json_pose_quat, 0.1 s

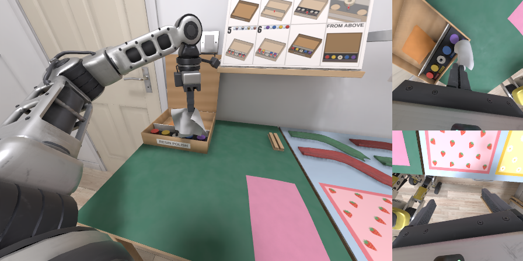R 330 -341 167, 0 0 -100, 61 -79 0, 110. L 452 301 197, 5 2 -100, -72 -70 -5, 2. Base. Head 34 32. Camera 114 50 368, 70 47 -53, 56 -83 0
{"right": {"position": [0.330, -0.341, 0.167], "rotation": [0.001, -0.946, -0.323, 0.000], "gripper": 0.110}, "left": {"position": [0.452, 0.301, 0.197], "rotation": [0.020, -0.921, 0.390, -0.020], "gripper": 0.002}, "base": [0.000, 0.000, 0.000], "head": [0.594, 0.560]}

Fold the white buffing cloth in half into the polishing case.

{"left": {"position": [0.443, 0.281, 0.194], "rotation": [0.015, -0.889, 0.457, -0.017]}, "head": [0.593, 0.560]}
